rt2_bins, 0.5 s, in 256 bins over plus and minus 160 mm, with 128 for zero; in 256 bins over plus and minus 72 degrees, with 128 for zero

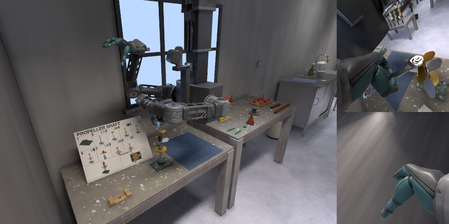R 566 4 786, 70 42 -57, 56 18 81, 96, tips 15 -12 123, 21 106 124, 4 106 125, -13 107 122. L 271 -101 271, -1 0 -100, 84 -54 -1, 4, tips 17 -32 107, 18 -59 109, 6 -43 68, -10 -41 61. Base. Camera 920 897 851, -55 -75 -37, -80 60 -3

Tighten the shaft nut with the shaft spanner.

0 128 128 128 128 128 128 0 128 128 128 128 128 128 128 128 128 128 128 128 125 121 128 128 128 126 255 128 128 128 128 128 128 128 128 128 128 128 128 128 128 128
